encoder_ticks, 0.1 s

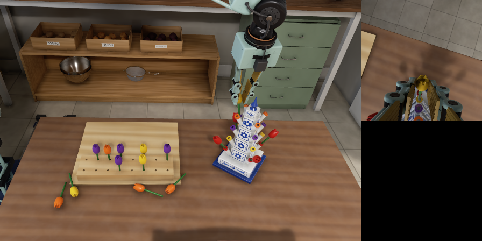R joints 11 69 41 9 72 67, 1082 -158 225, -2 16 -99, 99 15 0, 23. Torso joints 268. Base. Camera 792 -1002 870, 8 74 -66, 100 -6 5
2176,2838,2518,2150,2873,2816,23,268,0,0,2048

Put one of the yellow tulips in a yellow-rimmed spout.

2176,2844,2508,2148,2876,2817,18,268,0,0,2048
